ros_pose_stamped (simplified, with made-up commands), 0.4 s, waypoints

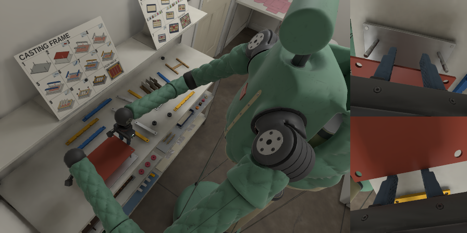R 642 -47 904, 1 4 -100, 90 -44 -1, 39. L 759 188 901, -5 -7 -100, 90 -44 -1, 41. Base. Camera 389 625 2027, 1 -63 -78, -98 -15 12
right_pose: {position: {x: 0.6419, y: -0.0475, z: 0.9042}, orientation: {x: -0.848, y: -0.530, z: -0.014, w: 0.016}}
right_gripper: {position: 0.0395}
left_pose: {position: {x: 0.7594, y: 0.1882, z: 0.9006}, orientation: {x: 0.847, y: 0.530, z: -0.039, w: 0.016}}
left_gripper: {position: 0.0408}
base: {forward: 0.0000, left: 0.0000, turn_left: 0.000}

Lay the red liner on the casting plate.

right_pose: {position: {x: 0.6418, y: -0.0461, z: 0.8856}, orientation: {x: -0.847, y: -0.531, z: -0.015, w: 0.016}}
right_gripper: {position: 0.0394}
left_pose: {position: {x: 0.7592, y: 0.1867, z: 0.8815}, orientation: {x: 0.847, y: 0.530, z: -0.039, w: 0.016}}
base: {forward: 0.0000, left: -0.0001, turn_left: 0.000}
